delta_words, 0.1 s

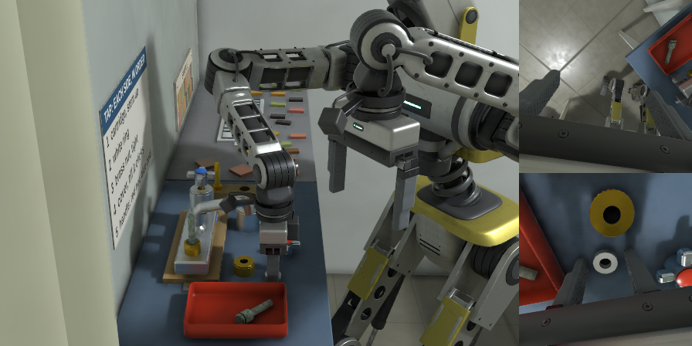R 26 714 1060, 0 100 0, 2 0 100, 47. L 139 411 773, 0 100 0, -56 0 83, 110. Base. Camera 728, 0 43 90, 100 0 0

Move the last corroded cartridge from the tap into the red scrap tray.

R up 4 B500500500
